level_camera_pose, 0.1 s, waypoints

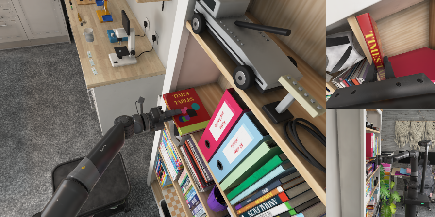R 143 695 518, 93 3 38, 5 -100 -6, 20. Camera 2067, 9 79 61, 99 -12 0
R536674380593503538505400494020

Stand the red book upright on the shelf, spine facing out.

R536667380592501538511404475000
